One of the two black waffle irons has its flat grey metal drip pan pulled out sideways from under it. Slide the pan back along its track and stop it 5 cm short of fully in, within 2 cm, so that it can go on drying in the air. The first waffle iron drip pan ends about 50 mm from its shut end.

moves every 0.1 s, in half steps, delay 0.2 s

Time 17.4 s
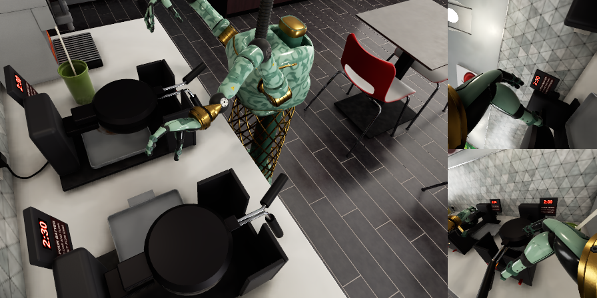C554 R457638474541561432413503450081t513490603i518589604m503590605e473651552 L462664357461570440571565529069t513501604i518420605m504419605e531633431

L458580506524522504500t500495500i500505500m500505500
L457582509522524507500t500495500i500504500m500505500
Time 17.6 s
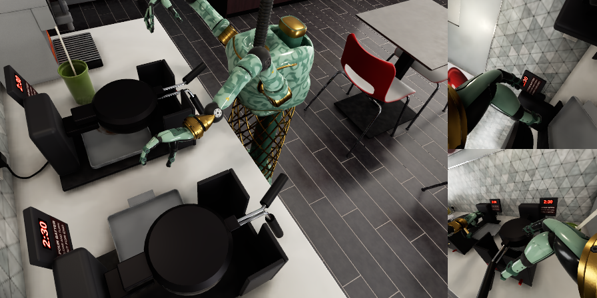C554 R457638473541561432413504450081t513490603i518589604m503590605e473651552 L458671358458574447572563530065t513500604i518423605m504421605e530636424

L455582511520524507500t500495500i500505500m500505500
L457578511518522508500t500495500i500505500m500505500
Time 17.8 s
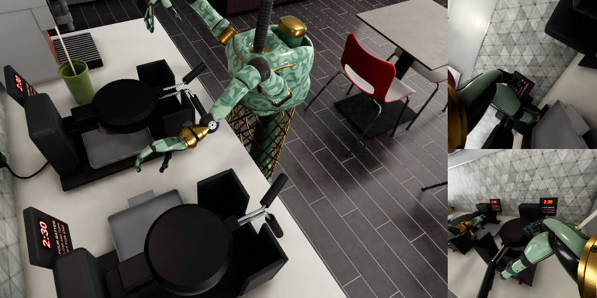C554 R457638474541561432413503450081t513490603i518589604m503590605e474651553 L451682359451577460573562529058t513496604i518426605m504425605e530641417

L462570512516516504500t500495500i500504500m500505500
L468558512515510500500t500495500i500505500m500505500
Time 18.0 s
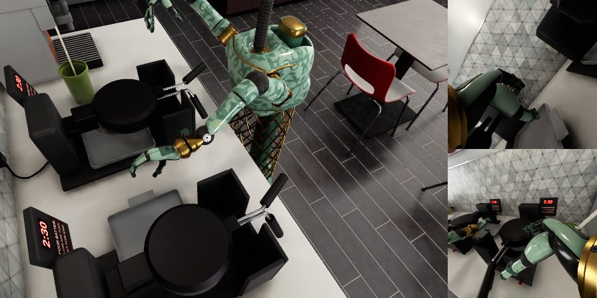C554 R457638473541561432413503450081t513490603i518589604m503590605e474650553 L446691360446579469574561528051t513493604i518429605m504428605e528647410

L478544512512506499500t500496500i500505500m500505500
L486530510510502498500t500496500i500505500m500505500
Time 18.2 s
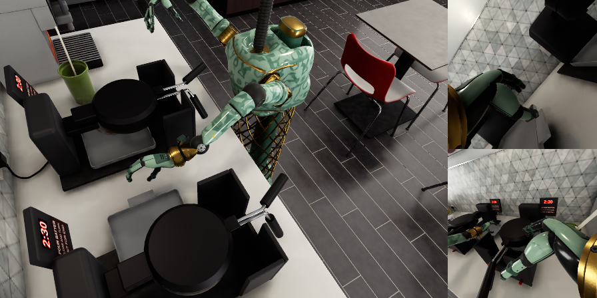C554 R457638473541561432413504450081t513490603i518589604m503590605e474650553 L443696361446580474575560528047t513491604i518431605m504430605e527653406

L496514507506500499500t500496500i500505500m500505500
L501504506t500496500i500505500m500505500
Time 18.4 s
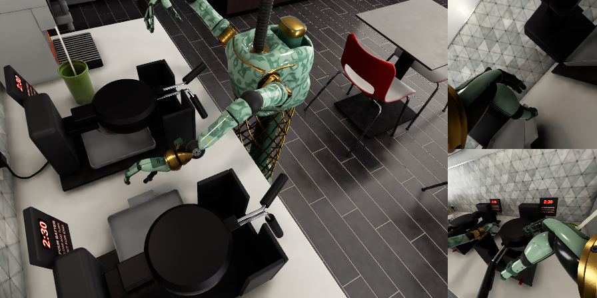C554 R457638473541561432413503450081t513490603i518589604m503590605e474650553 L441700362447582478576558530041t513488604i518435605m504434605e526656405

Lt500496500i500505500m500505500
Lt500496500i500505500m500505500
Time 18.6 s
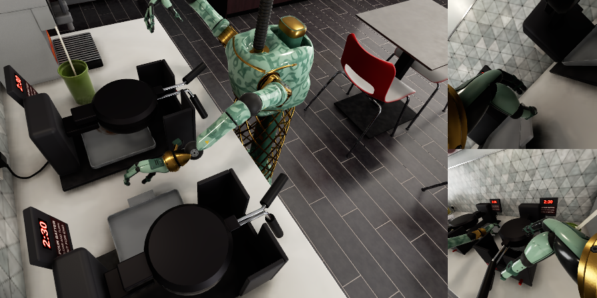C554 R457638473541561432413503450081t513490603i518589604m503590605e474650553 L441700362446582478576558530035t513486604i518438605m504437605e525657405

Lt500496500i500505500m500505500
Lt500496500i500506500m500505500
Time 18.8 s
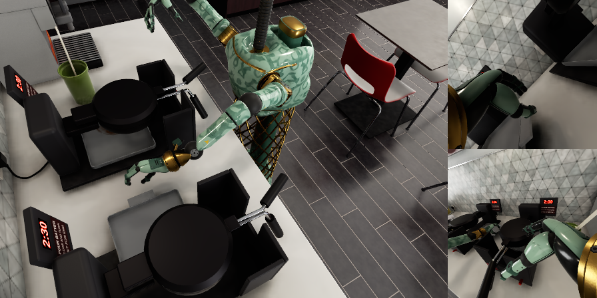C554 R457638474541561432413503450081t513490603i518589604m503590605e474650553 L441700362446582478576558530031t513484604i518441605m504440605e525657405

Lt500496500i500506500m500505500
Lt500496500i500506500m500505500
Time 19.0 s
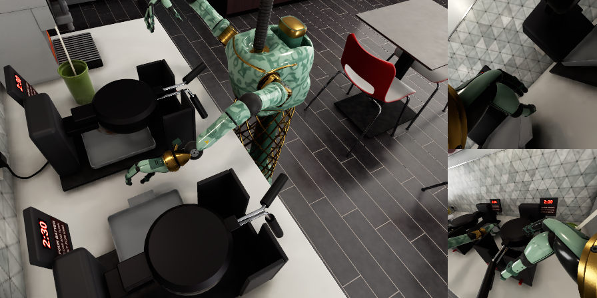C554 R457638473541561432413503450081t513490603i518589604m503590605e474650553 L441700362446582478576558530026t513482605i518444606m504443605e525657405

Lt500495500i500506500m500505500
Lt500495500i500506500m500505500
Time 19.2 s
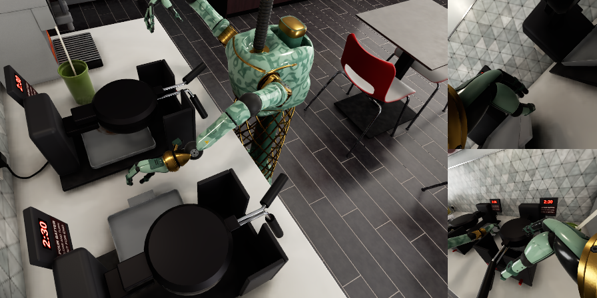C554 R457638473541561432413504450081t513490603i518589604m503590605e474650553 L441700362446582478576558530020t513480605i518448606m504446605e525657405

Lt500495500i500506500m500505500
Lt500495500i500506500m500505500
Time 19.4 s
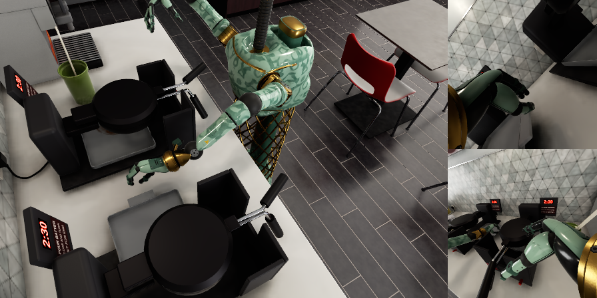C554 R457638473541561432413504450081t513490603i518589604m503590605e474650553 L441700362446582478576558530014t513477605i518451606m504449605e525657405

Lt499495500i500505500m500505500
Lt499495500i500504499m500505500
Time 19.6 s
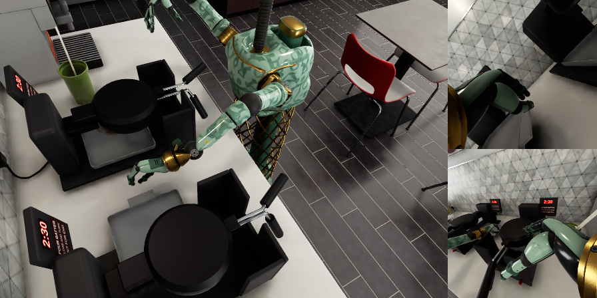C554 R457638473541561432413503450081t513490603i518589604m503590605e474650553 L441700362446582478576558530006t513473605i518455606m504453605e525657405

L505506503t500495500m500505500
L503522503t500495500
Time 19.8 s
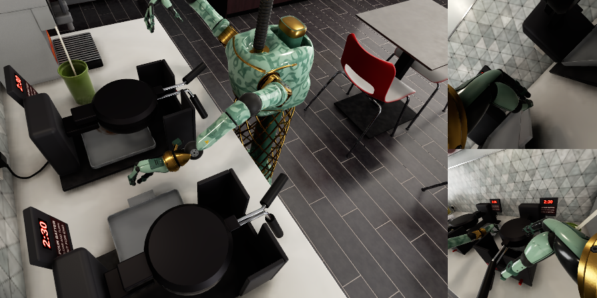C554 R457638473541561432413504450081t513490603i518589604m503590605e474650553 L441700362446582478576558530002t513471605i518457606m504455606e525657405

L503538503t500494500
L503546503t500498499m500501499
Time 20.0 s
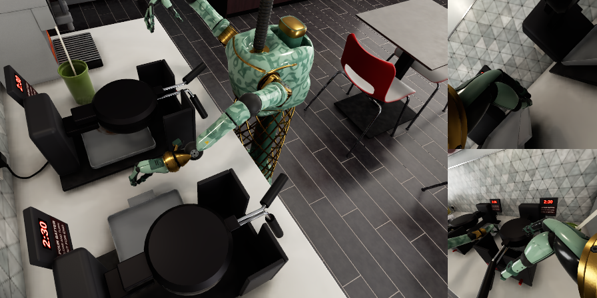C554 R457638473541561432413503450081t513490603i518589604m503590605e474650553 L441703362446582478576558530000t513468605i518458605m504458606e524658405

L503542503t501487495i499509497m500504498
L507528496t502485494i499511496m500505498
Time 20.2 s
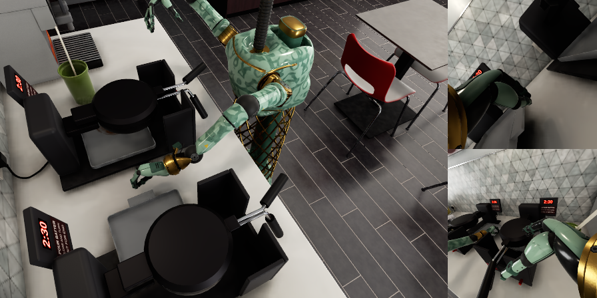C554 R457638473541561432413503450081t513490603i518589604m503590605e474650553 L441707362446582478576558530000t512467605i518457605m504458605e523660405

L513514486t501494498i500505498m500501499
L519504479499494502500t501497499i500502499
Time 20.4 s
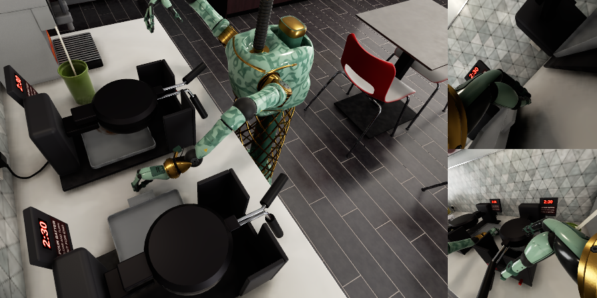C554 R457638473541561432413504450081t513490603i518589604m503590605e474650553 L441711361446582478576558530000t512465604i518459605m504460605e522663404

L524500471499488504500t501498499i500501500m500499500
L524500465497486505500m500501500
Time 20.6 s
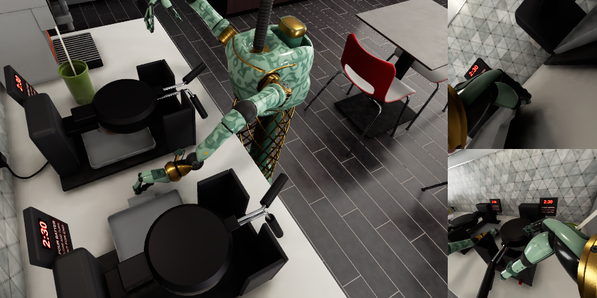C554 R457638473541561432413503450081t513490603i518589604m503590605e474650553 L443711357446581476574559532000t512466604i518460605m504459605e523664403

L526500463497486505500m500501500
L526500463497484505500
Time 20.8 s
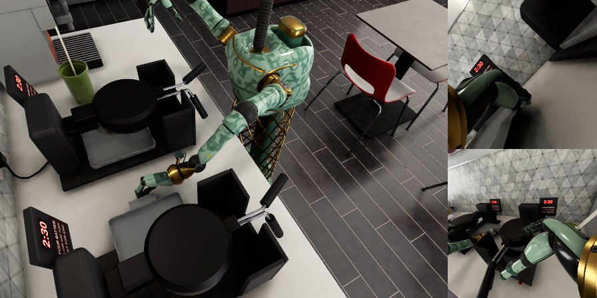C554 R457638474541561432413503450081t513490603i518589604m503590605e474650553 L445711354446580474572560535000t512466604i518459605m504459605e523664402

L524500463497484505500
L521500470497488505500
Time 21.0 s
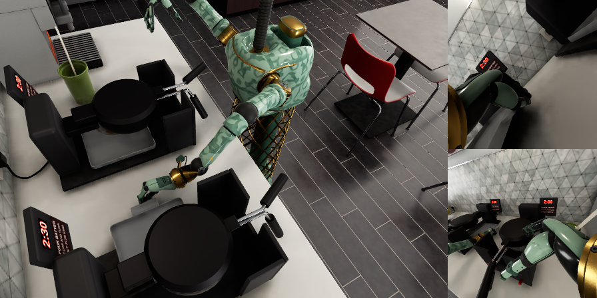C554 R457638474541561432413503450081t513490603i518589604m503590605e474650553 L447711350446579470569562538000t512466604i518459605m504459605e524665402

L519500477499490504500
L515500484499492502500
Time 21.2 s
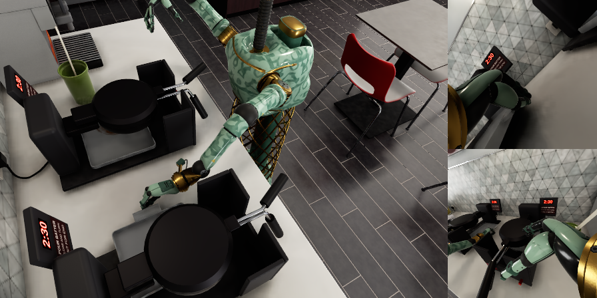C554 R457638474541561432413504450081t513490603i518589604m503590605e474650553 L449711345446577466565564541000t512466604i518459605m504459605e524666401

L510500489499494502500
hold
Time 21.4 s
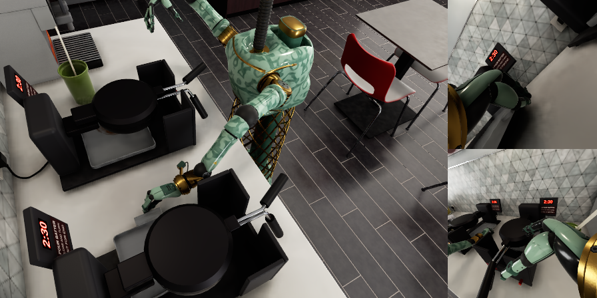C554 R457638473541561432413503450081t513490603i518589604m503590605e474650553 L450711343447577464564564543000t512466604i518459605m504459605e524666401

hold
hold
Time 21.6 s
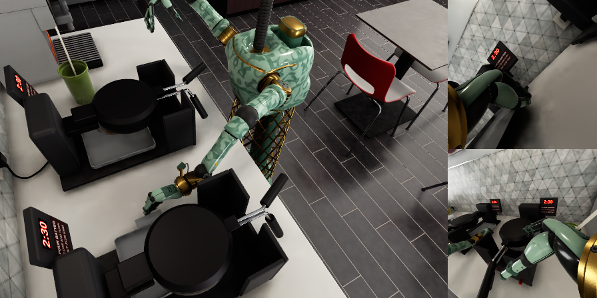C554 R457638473541561432413503450081t513490603i518589604m503590605e474650553 L451711342446576464563565543000t512466604i518459605m504459605e524667401

L505500503
hold
L502490510500502498500t500502500i500496501m500495501
L499476521500504498500t500520503i502479504m499481504
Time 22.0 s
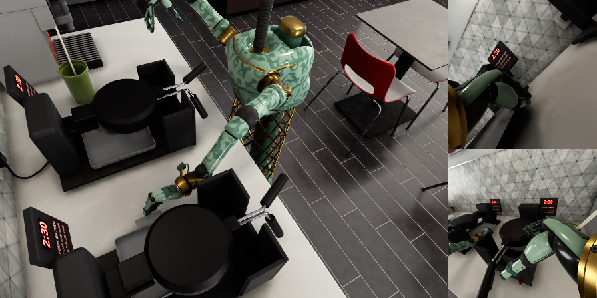C554 R457638473541561432413504450081t513490603i518589604m503590605e474650553 L451711342447576464563564543000t512466604i518459605m504459605e524667401

L498454532502504500500t500536501i502461501m500465502
L500432539501506498500t500538499i500463500m500465500
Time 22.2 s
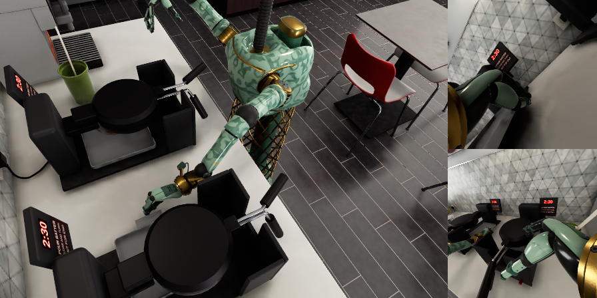C554 R457638473541561432413504450081t513490603i518589604m503590605e474650553 L450708345447577465564564542016t512477606i519448608m503447608e524664402

L506418542501508498500i498472496
L512412538501508498500t501511498i498486497m500486497
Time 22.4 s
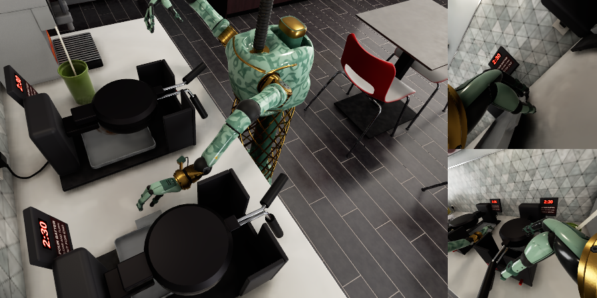C554 R457638473541561432413504450081t513490603i518589604m503590605e474650553 L450702348447577466565563541056t512497606i520428608m503428608e526658404

L517410535501506498500i499493498
L520410532501506498500
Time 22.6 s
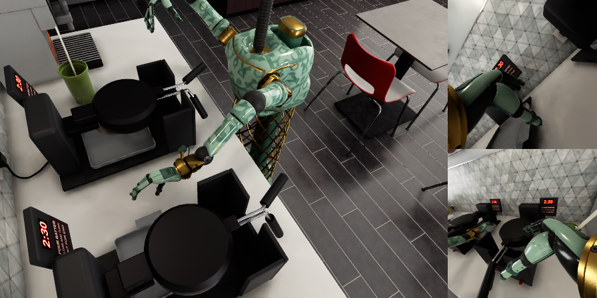C554 R457638474541561432413503450081t513490603i518589604m503590605e474651553 L451692352446578468567563540077t512507604i518417606m503418607e530651405

L526410531501506498500
L530410528502506500500
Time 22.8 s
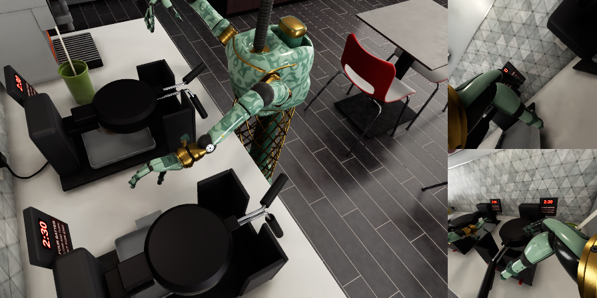C554 R457638474541561432413504450081t513490603i518589604m503590605e474651553 L453680356447579470569561538080t513508604i518415606m503414605e536646406

L533416527502506500500
L535424524
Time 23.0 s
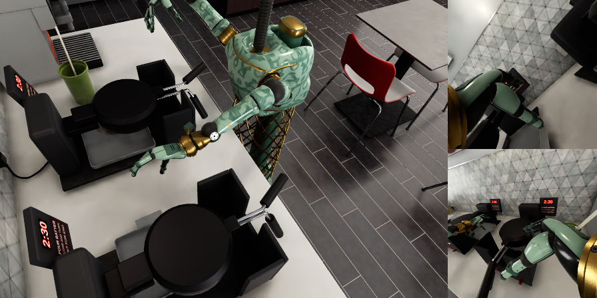C554 R457638473541561432413504450081t513490603i518589604m503590605e474651553 L457670359446579472570561537080t513508604i518415606m503414605e544644405

L530438521500504498500
L525450518500504498500
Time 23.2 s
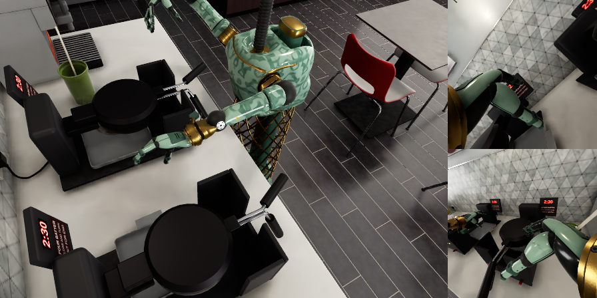C554 R458638473541561432413503450081t513490603i518589604m503590605e473651552 L460662361446580472571561536080t513508604i518415606m503414605e550643404

L517468512e511508493
Le500508494
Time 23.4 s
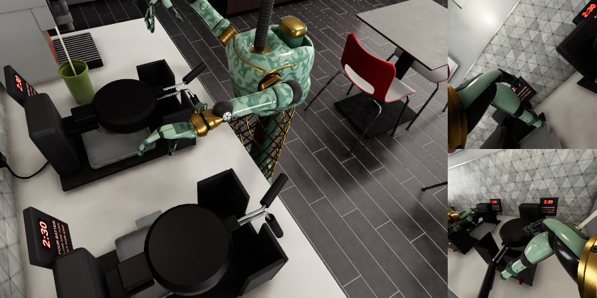C554 R457638473541561432413503450081t513490603i518589604m503590605e473651552 L463657362446580473572560535080t513508604i518415606m503414605e553643404

L503500503
hold
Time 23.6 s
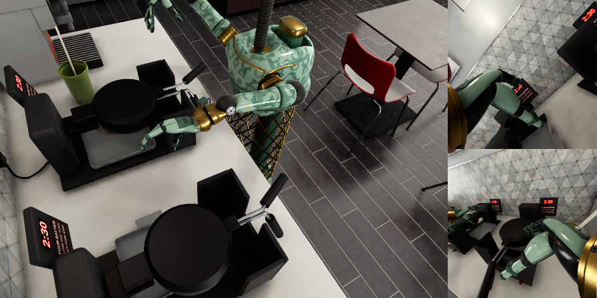C554 R457638473541561432413504450081t513490603i518589604m503590605e473651552 L463656363446580473572560536080t513508604i518415606m503414605e554644403

hold
hold
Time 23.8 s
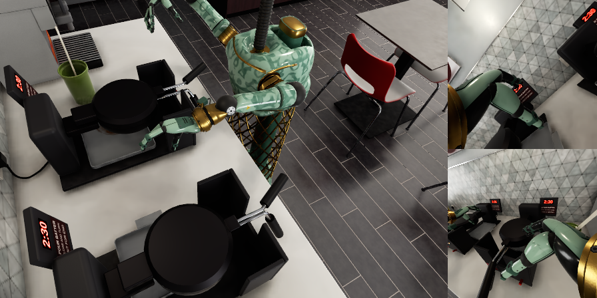C554 R457638473541561432413504450081t513490603i518589604m503590605e473651552 L463656363446580473572560536080t513508604i518415606m503414605e554643403

hold
L503498505
hold
L503500505
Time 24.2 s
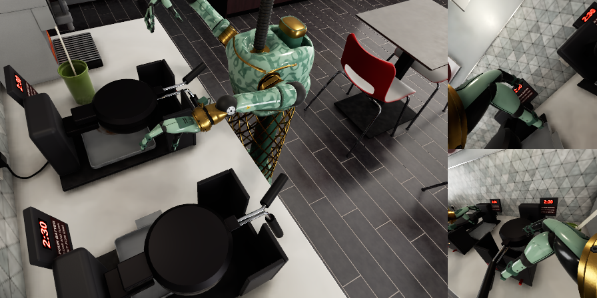C554 R457638473541561432413503450081t513490603i518589604m503590605e474651552 L463656363446580473572560536080t513508604i518415606m503414605e554643403

hold
hold
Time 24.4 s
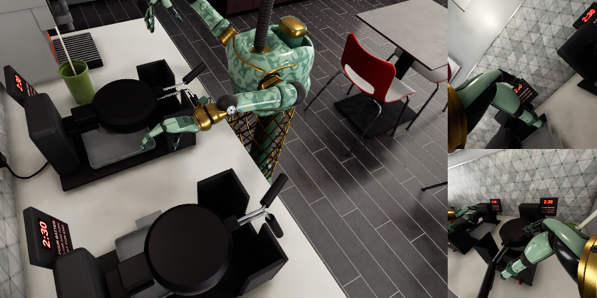C554 R457638473541561432413503450081t513490603i518589604m503590605e473651552 L463656363446580473572560536080t513508604i518415606m503414605e554643403

hold
hold
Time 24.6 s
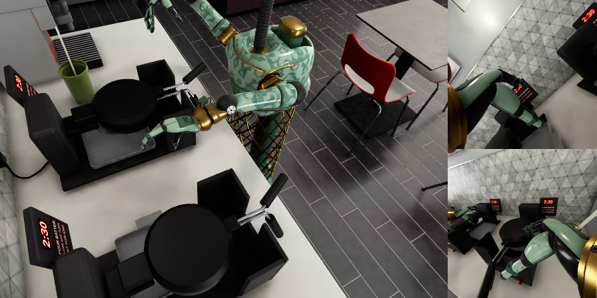C554 R457638473541561432413504450081t513490603i518589604m503590605e473651552 L463656363446580473572560535080t513508604i518415606m503414605e554643403

hold
hold
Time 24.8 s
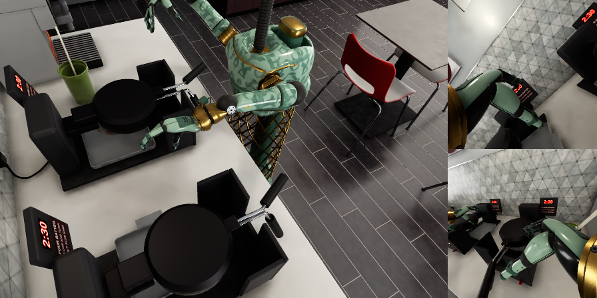C554 R457638473541561432413504450081t513490603i518589604m503590605e473651552 L463656363446580473572560535080t513508604i518415606m503414605e554643403

hold
hold
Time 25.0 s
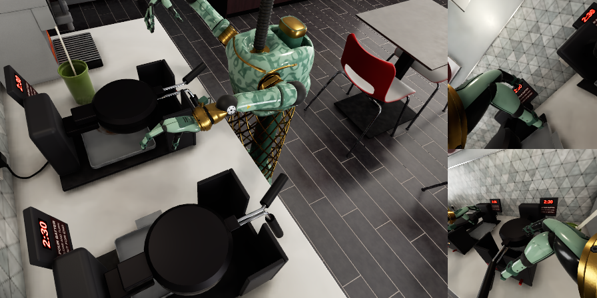C554 R457638473541561432413504450081t513490603i518589604m503590605e473651552 L463656363446580473572560536080t513508604i518415606m503414605e554643403

hold
hold
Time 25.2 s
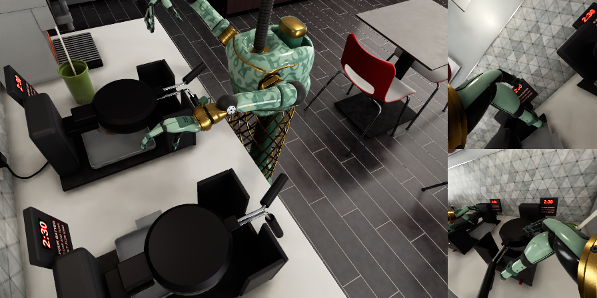C554 R457638473541561432413504450081t513490603i518589604m503590605e473651552 L463656363446580473572560536080t513508604i518415606m503414605e554643403

done
